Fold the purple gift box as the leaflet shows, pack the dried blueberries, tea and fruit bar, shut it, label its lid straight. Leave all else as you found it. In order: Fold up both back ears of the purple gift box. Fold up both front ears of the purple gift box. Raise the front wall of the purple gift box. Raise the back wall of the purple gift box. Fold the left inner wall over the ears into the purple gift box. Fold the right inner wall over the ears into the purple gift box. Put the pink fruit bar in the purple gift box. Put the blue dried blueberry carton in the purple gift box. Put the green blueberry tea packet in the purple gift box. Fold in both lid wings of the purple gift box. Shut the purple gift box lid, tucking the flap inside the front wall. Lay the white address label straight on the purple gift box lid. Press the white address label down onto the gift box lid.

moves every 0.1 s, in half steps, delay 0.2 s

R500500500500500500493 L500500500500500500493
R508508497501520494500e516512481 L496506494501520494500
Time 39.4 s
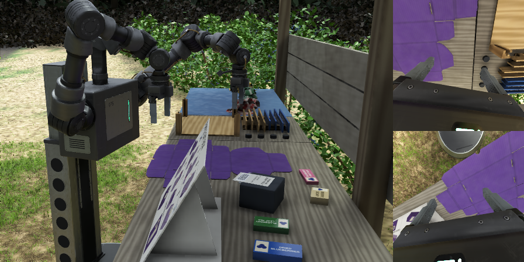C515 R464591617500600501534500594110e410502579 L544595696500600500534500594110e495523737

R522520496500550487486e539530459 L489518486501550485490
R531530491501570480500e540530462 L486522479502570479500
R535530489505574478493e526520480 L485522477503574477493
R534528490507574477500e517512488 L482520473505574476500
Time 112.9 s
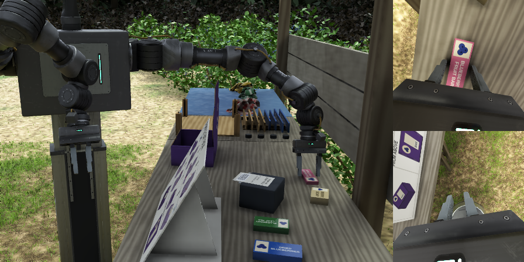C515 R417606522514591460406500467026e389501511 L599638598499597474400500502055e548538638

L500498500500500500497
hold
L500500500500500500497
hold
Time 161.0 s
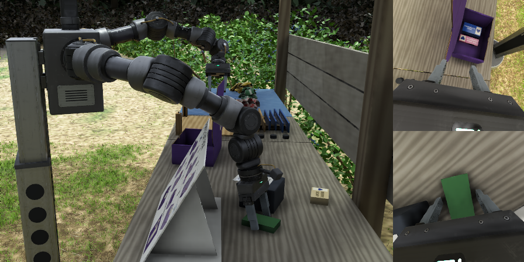C515 R542639510522597487449500414079e478537504 L521580707495583444401502512055e452510732

R500500500500500500496
hold
R500500500500500500496
hold
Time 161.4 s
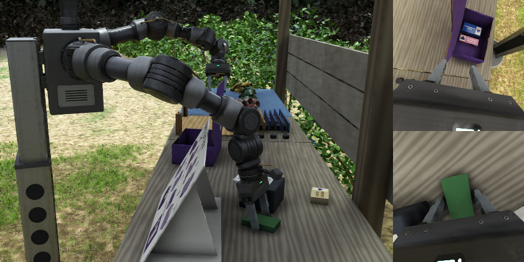C515 R542639510522597487449500414071e478537504 L521580707495583444401502512055e452510732

R499500502500500500496
hold
R500498500500500500496
hold
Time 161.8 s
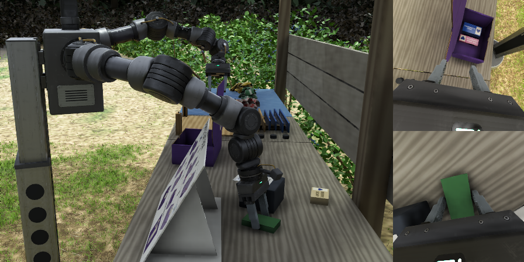C515 R542639510522597487449500414063e478537504 L521580707495583444401502512055e452510732

R500500500500500500496
hold
R500500500500500500496
hold
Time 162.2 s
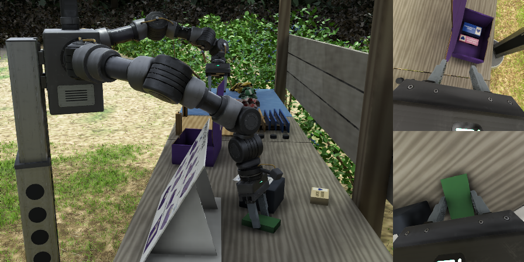C515 R542639510522597487449500414055e478537504 L521580707495583444401502512055e452510732

R500500500500500500496
R500500500500500500505
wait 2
R500462500
R499424502
R497406510
R496408521502498501500
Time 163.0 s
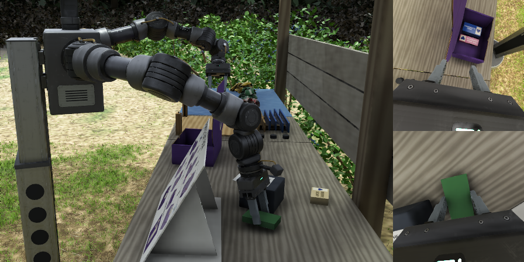C515 R542634510522597487449500414054e477536503 L521580707495583444401502512055e452510732

R496412543504496502500
R493418563504492502500
R488424577504490502500e508462511
R483426583504490502500
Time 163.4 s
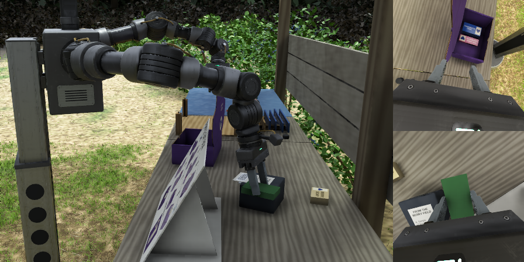C515 R541614517522597489451501413054e474529500 L521580707495583444401502512055e452510732

R476430587504492502500
R470436586506492501500e511460519
R466442586505492503500e511446523
R460446587504492502500e512446526
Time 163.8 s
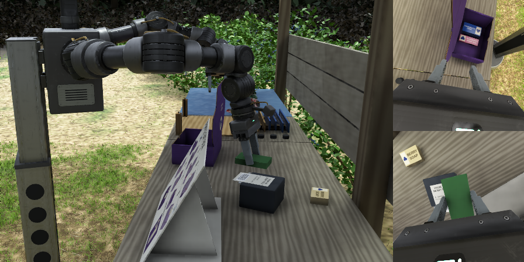C515 R537599535523597493457504410054e476521502 L521580707495583444401502512055e452510732

R457450590502492501500e513446531
R450454589504492502500e513446536
R446460589504492502500e511442539
R443466590502492501500e514442547
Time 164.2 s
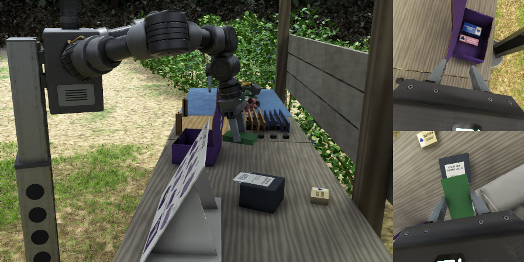C515 R529588553523597497463505407054e478510508 L521580707495583444401502512055e452510732

R441472589501492503500e518450554
R439476590501494503500e520456557
R436482591501494503500e523460565
R435488593501494503500e525462575
